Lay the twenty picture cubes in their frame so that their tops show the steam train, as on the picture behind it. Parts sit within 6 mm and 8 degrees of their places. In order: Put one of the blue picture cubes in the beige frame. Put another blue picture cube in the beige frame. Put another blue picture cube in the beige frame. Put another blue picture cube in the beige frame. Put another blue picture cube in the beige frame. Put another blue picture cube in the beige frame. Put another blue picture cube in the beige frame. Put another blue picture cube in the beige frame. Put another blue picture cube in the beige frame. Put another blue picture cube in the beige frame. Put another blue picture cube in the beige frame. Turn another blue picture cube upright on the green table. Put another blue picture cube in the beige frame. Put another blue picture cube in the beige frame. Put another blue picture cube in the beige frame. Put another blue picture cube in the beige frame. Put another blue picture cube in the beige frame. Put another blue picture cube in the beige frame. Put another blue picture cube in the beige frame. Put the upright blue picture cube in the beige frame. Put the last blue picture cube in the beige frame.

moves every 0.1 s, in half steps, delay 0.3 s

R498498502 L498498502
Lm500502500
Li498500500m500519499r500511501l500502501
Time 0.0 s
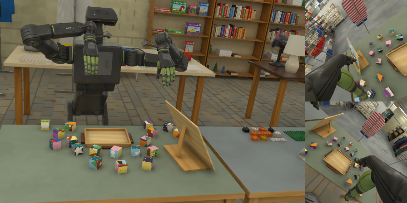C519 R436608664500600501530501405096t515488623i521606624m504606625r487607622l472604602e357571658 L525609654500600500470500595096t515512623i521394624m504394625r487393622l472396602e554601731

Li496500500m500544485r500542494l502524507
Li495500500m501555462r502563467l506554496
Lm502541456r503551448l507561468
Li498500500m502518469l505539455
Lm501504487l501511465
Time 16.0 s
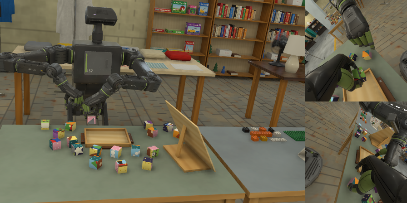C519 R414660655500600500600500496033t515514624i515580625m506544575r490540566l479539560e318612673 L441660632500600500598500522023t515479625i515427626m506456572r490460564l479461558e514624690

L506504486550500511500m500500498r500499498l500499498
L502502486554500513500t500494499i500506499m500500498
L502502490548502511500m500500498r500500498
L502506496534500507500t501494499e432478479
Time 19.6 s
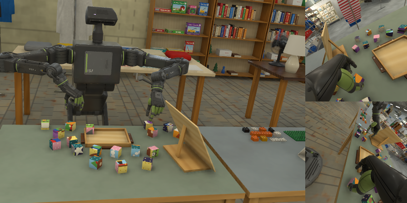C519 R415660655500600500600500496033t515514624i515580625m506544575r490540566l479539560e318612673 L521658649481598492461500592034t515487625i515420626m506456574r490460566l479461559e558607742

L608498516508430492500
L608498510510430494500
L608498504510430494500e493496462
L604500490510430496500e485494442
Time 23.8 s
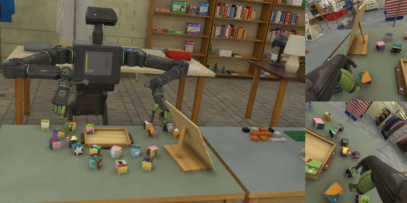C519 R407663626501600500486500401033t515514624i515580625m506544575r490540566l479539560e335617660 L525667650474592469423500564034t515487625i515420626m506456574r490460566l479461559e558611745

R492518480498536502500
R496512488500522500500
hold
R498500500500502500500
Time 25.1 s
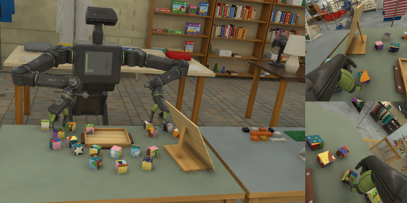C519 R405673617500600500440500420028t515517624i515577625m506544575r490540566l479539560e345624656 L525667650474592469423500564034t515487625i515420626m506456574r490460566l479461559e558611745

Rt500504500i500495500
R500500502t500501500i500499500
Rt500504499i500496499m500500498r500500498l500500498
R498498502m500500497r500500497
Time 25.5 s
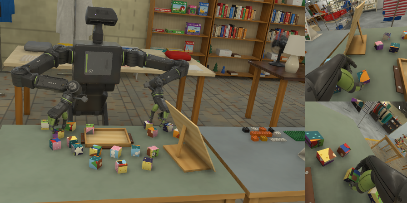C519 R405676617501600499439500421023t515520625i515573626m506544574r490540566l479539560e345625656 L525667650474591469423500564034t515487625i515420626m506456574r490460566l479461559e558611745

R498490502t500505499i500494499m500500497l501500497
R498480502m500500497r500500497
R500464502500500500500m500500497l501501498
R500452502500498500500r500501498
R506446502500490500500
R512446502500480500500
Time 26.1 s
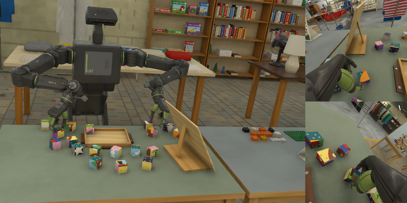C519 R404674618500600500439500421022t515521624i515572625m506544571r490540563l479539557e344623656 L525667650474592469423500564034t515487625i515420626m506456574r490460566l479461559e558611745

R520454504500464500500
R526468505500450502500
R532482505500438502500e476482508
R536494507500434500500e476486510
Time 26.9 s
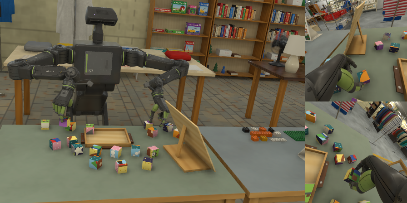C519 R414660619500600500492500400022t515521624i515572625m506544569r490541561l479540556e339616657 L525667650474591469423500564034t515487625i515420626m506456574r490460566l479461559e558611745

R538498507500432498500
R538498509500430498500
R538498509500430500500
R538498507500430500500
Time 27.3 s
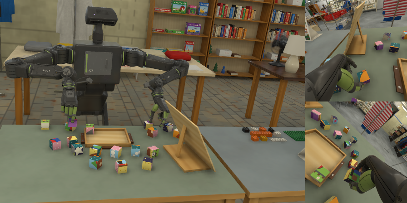C519 R423660620499600500544500410022t515521624i515572625m506544569r490541561l479540556e336615659 L525667650474592469423500564034t515487625i515420626m506456574r490460566l479461559e558611745

R540498507500430500500
R538498507500430500500
R538498509500430500500
R536500509500430500500
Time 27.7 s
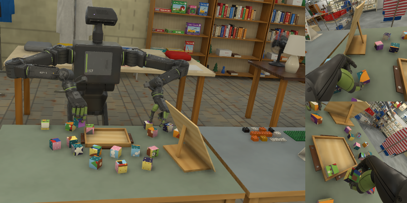C519 R431660622500600500583500444022t515521624i515572625m506544569r490541561l479540556e339615657 L525667650474592469423500564034t515487625i515420626m506456574r490460566l479461559e558611745

R534504509500436500500e550508481
R530506509500444500500e550506483
R522504506498458500500
R514504506500472500500
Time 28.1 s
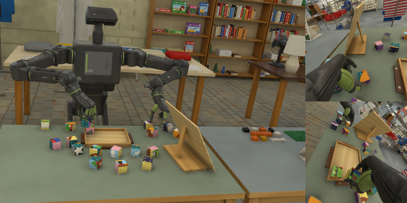C519 R440660623500600500600500492022t515521624i515572625m506544569r490541561l479540556e348617653 L525667650474592469423500564034t515487625i515420626m506456574r490460566l479461559e558611745

R506502504500484500500
hold
hold
hold
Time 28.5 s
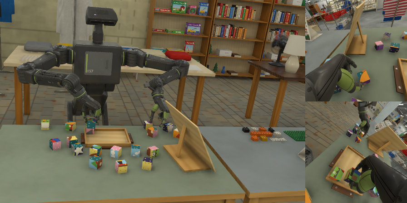C519 R444662624500600500598500520022t515521624i515572625m506544569r490541561l479540556e355619651 L525667650474591469423500564034t515487625i515420626m506456574r490460566l479461559e558611745

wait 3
R496498500
hold
hold
Rt499504499m500500499l500500499
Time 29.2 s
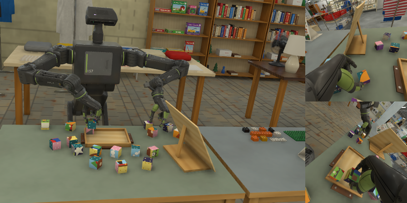C519 R444662624500600500598500521022t515521624i515572625m506544569r490541561l479540556e355619651 L525667650474591469423500564034t515487625i515420626m506456574r490460566l479461559e558611745

hold
R498500502
R500508502502498500500
R500520502504496500500
R500532502504498500500
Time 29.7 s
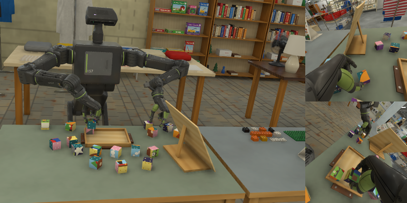C519 R444662624500600500598500521023t514520624i515572625m506544568r490541561l479540555e355619651 L525667650474591469423500564034t515487625i515420626m506456574r490460566l479461559e558611745

R500540500
R496540504
R492536508
R490524508
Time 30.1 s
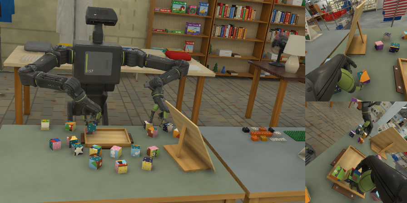C519 R444667624500600502597500522023t514520624i515572625m506544568r490541561l479540555e356622652 L525667650474591469423500564034t515487625i515420626m506456574r490460566l479461559e558611745

R490514508t501504500i501497500
Rt500501500i500499500
R496498502t500499500i500501500
R498488502t500497500i500503500
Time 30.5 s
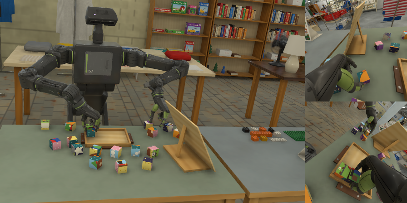C519 R443674625500600502597500522023t514520624i515572625m506544568r490541561l479540555e355625653 L525667650474591469423500564034t515487625i515420626m506456574r490460566l479461559e558611745

R498478502t500495500i500505500
R498466502t500494500i500507500m500500503r500500502l500500502
R498456500t501496500m500500504l500499502e500474494
R500454494502510500500m500500505l500499504
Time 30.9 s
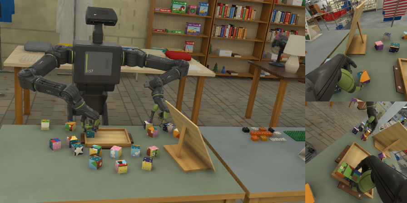C519 R443673625500600502597500522026t514518624i515574626m506544568r490541561l479540555e354625653 L525667650474591469423500564034t515487625i515420626m506456574r490460566l479461559e558611745

R502458486502522500500r500500502
R507474474502536500500m500500502
R509488464504550500500r500500502
R509498458506560500500
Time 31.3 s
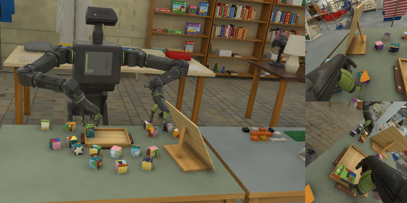C519 R443665624500600503598500517033t515514624i515580625m506543573r490541563l479539558e354620652 L525667650474591469423500564034t515487625i515420626m506456574r490460566l479461559e558611745

R511498454504566498500
R511498452504570496500e506484496
R511498454504570496500r500499501e512482494
R511496454504570496500
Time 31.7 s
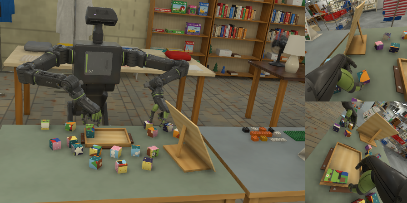C519 R445663616501600507598500478034t515513624i515580625m506543574r490541565l479539559e354617652 L525667650474592469423500564034t515487625i515420626m506456574r490460566l479461559e558611745

R511498454502570494500
R511498452502570494500
R511496454502570494500
R509496454502570494500
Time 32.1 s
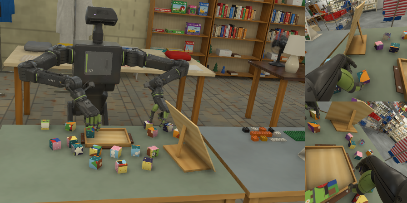C519 R448663606507599508574500433034t515513624i515580625m506543574r491540566l479539559e357615650 L525667650474592469423500564034t515487625i515420626m506456574r490460566l479461559e558611745

R509498456502570494500e552494493
R511502456500570494500e564492493
R511504456498570494500
R511512462498564494500
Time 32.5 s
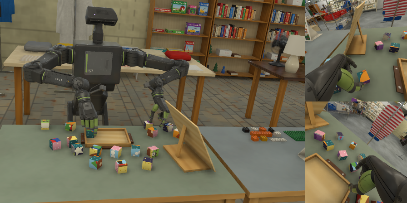C519 R451663595515599505530500405034t515513624i515580625m506543574r490540566l479539559e367614649 L525667650474592469423500564034t515487625i515420626m506456574r490460566l479461559e558611745

R509518466498556494500
R504518476498542496500
R502514486500528498500
R500506492500514498500
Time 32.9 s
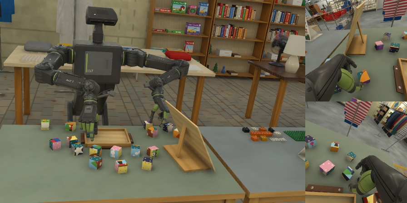C519 R454665585519598496481500402034t515513624i515580625m506543574r491540566l479539559e382615649 L525667650474591469423500564034t515487625i515420626m506456574r490460566l479461559e558611745

R498502498
hold
hold
hold
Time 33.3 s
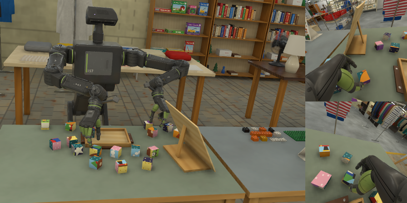C519 R455668582520598493464500407034t515513624i515580625m506543574r491540566l479539559e387617649 L525667650474591469423500564034t515487625i515420626m506456574r490460566l479461559e558611745

R502510500500502500500
R504524498t500505500i500495500
R504532500
R502530500t500505500i500495500
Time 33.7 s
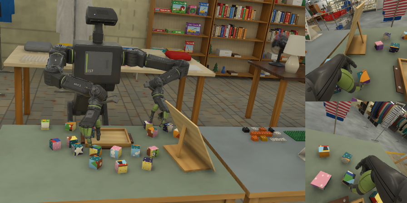C519 R455668582520598492464500407034t515513624i515580625m506543574r491540566l479539559e388617650 L525667650474591469423500564034t515487625i515420626m506456574r490460566l479461559e558611745

R500522502t500504500i500494500
R498512502t500503500i500494500
R498504502t500504500i500494500
Rt500501500i500498500
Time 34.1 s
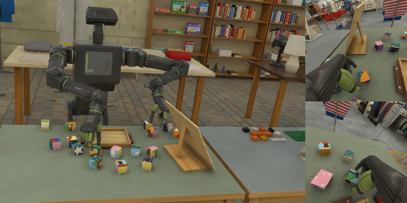C519 R456675581520598493463500407026t515518624i515575626m506543574r491540566l479539559e390621651 L525667650474591469423500564034t515487625i515420626m506456574r490460566l479461559e558611745

Rt500504500i500495499m500500499r500501498l500500499
Ri501495499m500500497r500500497l500500498
R498490502t500505499i501494499l501500497
R498480502m500500497r500500497
R498464500m500500497l500501498
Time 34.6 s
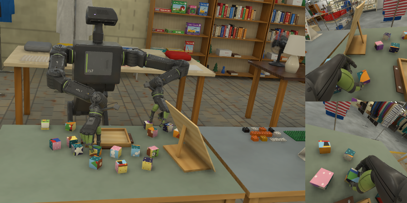C519 R456676581520598492463500407023t515520625i515571626m507543573r491540565l478539558e390621651 L525667650474591469423500564034t515487625i515420626m506456574r490460566l479461559e558611745

R496452502e496472494
R494444506500490500500r499501499e480468492
R494444512500478500500e466474491
R492454520500464500500e450482491
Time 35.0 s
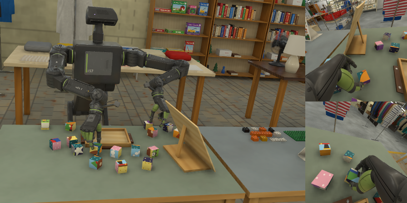C519 R456670582520598492463500407023t515520624i515571626m507544569r491540562l479540555e389617650 L525667650474591469423500564034t515487625i515420626m506456574r490460566l479461559e558611745

R491468526500450500500e440492493
R489482530500440500500e432496497
R487492532500434500500
R487498534502432500500
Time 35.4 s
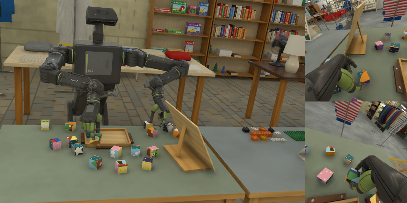C519 R455661585520598496483500401023t515520624i515571626m507543568r490541561l478540555e382614648 L525667650474591469423500564034t515487625i515420626m506456574r490460566l479461559e558611745

R489498534502430500500
R489498536500430500500
R489500536500430500500
R489498536500430500500
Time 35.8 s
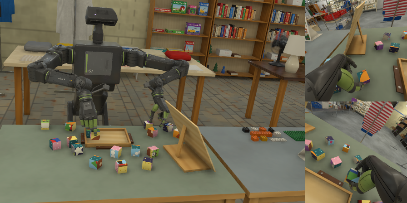C519 R453660593519598508538500407023t515520624i515571626m507543568r490541561l478540555e366614649 L525667650474591469423500564034t515487625i515420626m506456574r490460566l479461559e558611745

R489498534500430500500
R491498538502430502500
R491498538502430502500
R491500538500428500500
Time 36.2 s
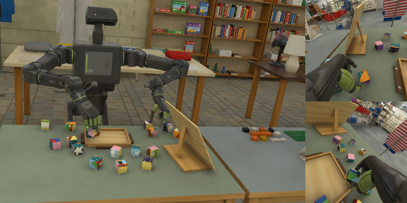C519 R451660601513598516579500438023t515520624i515571626m507543568r490541561l478540555e362617650 L525667650474591469423500564034t515487625i515420626m506456574r490460566l479461559e558611745

R491502538500430500500t501505500i500495499r500500499
R491502536500436500500e536498497
R491504532500444500500e536496497
R492506524500456500500e532500499
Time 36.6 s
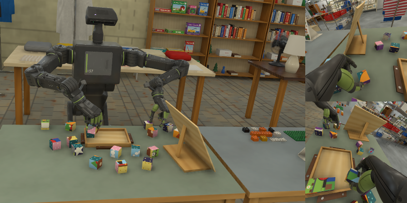C519 R449660609503598520599500486023t515520624i515571626m507543568r490541561l478540555e367620649 L525667650474592469423500564034t515487625i515420626m506456574r490460566l479461559e558611745

R496504516500472500500e524498498
R496502510500486500500
hold
R498498502500498502500
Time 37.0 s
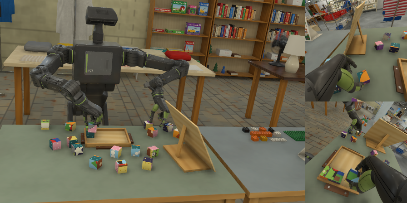C519 R447661614497598520598500519023t515519625i515571625m507543568r490541561l478540555e373619649 L525667650474591469423500564034t515487625i515420626m506456574r490460566l479461559e558611745

hold
R498498500500500500500
hold
hold
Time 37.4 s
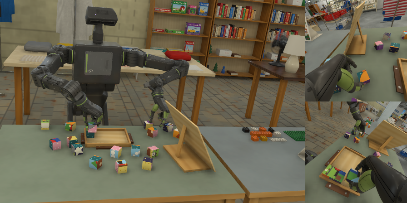C519 R447661614495598520598500522023t515519625i515571625m507543568r490541561l478540555e374619649 L525667650474591469423500564034t515487625i515420626m506456574r490460566l479461559e558611745

hold
R498506502 L498514502498502500500
R498516500 L498532502498504500500t500495500i500505500
R498530500t500504499i500496499 L498542502
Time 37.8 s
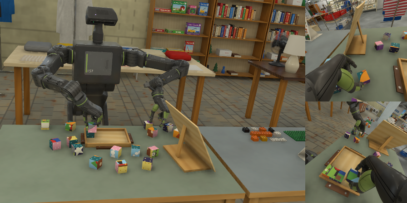C519 R447662614495598520598500522023t515519625i515571625m507543568r490541561l478540555e374619649 L525667650474591469423500564034t515487625i515420626m506456574r490460566l479461559e558611745

R498538500r500500501 L498542502500502500500t500495500i500505500
R494542504m500500501 L498532502t500495500i500506500
R490536506i501496500 L498518500i500506500
R488526508 Lt500495500i500506500
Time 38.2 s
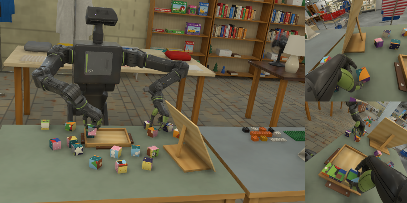C519 R447668614495598520598500522023t515519624i514571625m507543568r490541561l478540555e374622649 L525675650473591469424500565027t515482625i515424626m506456574r490460566l479461559e558614745

R490512508t500503500i501497500 L498500502t500498499i500503499
Rt500501500i500499499 Lt500496499i500503499m500500498r500500498l500500499
R496496502t500499500i499501499 L496498500502500498500m500500497r500500497l500500498
R496490502t500496500i499503500 L494490496514500488500m500500497
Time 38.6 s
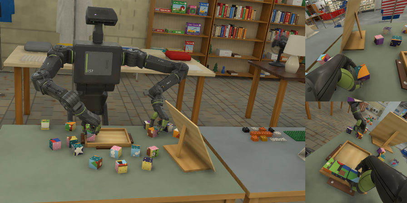C519 R446674615496598520598500522023t515520624i515571626m507543569r490541561l478540555e372626650 L525678650473591469424500566023t515480625i515428626m506456574r490460566l479461559e558615745

R498480502t501494500i500505500 L488482490526500477500m500500498r500499498l500499498
R498468500t500494500i500508500m500500502r500500502l500500502 L480478480543502463500e468470391
R494458500t500497500i501506500m500500503l501499502 L475476473557502451500e443464355
R480454504498496498500m500500504r500500502l501499503 L473478469565500441500
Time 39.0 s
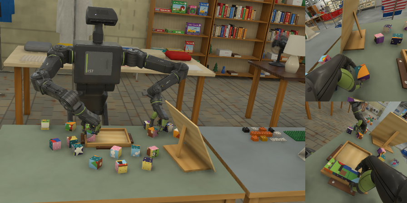C519 R445672615495598520598500521028t515516624i514575625m507543569r490541561l478540555e372625650 L524677650481596478424500566023t515480624i515428625m506456571r490460563l479461557e556614738

R460454507496490498500r500500502 L471486471567500439500
R434460511494484498500r500500502l500500502e448482503 L471492473561500445500
R412470514492478498500r500500502e432484509 L474500477549500457500
R392482516490474498500e420492516 L480504482527500475500
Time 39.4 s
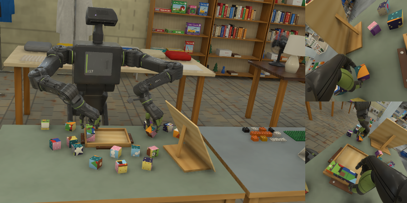C519 R441663615496598518597500525034t515513624i515580625m507543573r490541564l479539558e367622650 L521674645520595523425500566023t515480624i515428625m506456571r491459563l479460557e540608707

R384494516490472496500e418500522 L484506486
R382498518490470494500 L486506486494500504500
R384498518490470494500 L488508488484502516500
R392498516490472496500 L498504496461502533500
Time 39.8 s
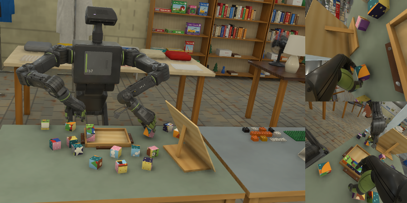C519 R419660618496599510591500542034t515513624i515580625m507543574r490541566l479539559e350620653 L517674641539581544424500565023t515480624i515428625m506456571r491459563l479460557e524609693

R404498514492476496500m500500501 L506498504443500551500
R430496511496482496500 L510496510433498559500e606512608
R454498507498488498500 L510496512435498557500e588518610
R478500504498494500500 L504490508459500535500
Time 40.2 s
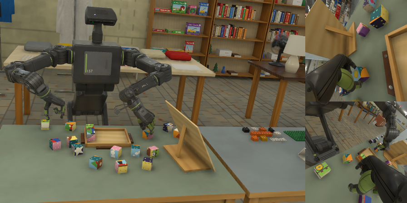C519 R395660620499600501580500560034t515513624i515580625m507543574r490541566l479539559e334620661 L514675639519596521425500566023t514480624i515428625m506456571r491459563l479460557e535610702

R492500502 L500478504
L498464500
R498498500 L498452498
L486446494502504500500
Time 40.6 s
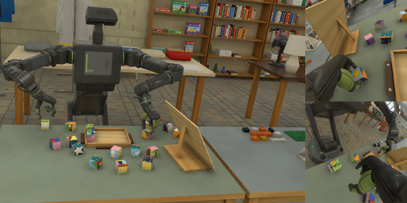C519 R389660621500600500577500564034t515513624i515580625m507543575r490541566l479539559e331620663 L515673639492599490425501566023t514480624i515428625m506456571r491459563l479460557e548612718

L470446487502508500500
L449454473502514498500
R500498502 L431466461504520496500e461480443
L417480452504524494500e447482435
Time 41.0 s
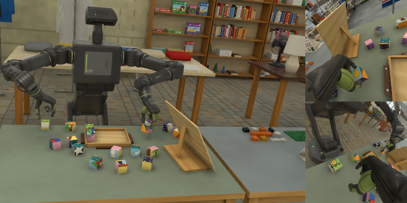C519 R389660621500600500577500564034t515513624i515580625m507543575r490541566l479539559e331620663 L512664638492599491426500567023t514480624i515428625m506456571r491459563l479460557e548609718

L409492448504526494500e437490431
Re500496498 L405498450504526494500e433498431
L405496448502526494500e429500439
L405498448502526494500e423498442
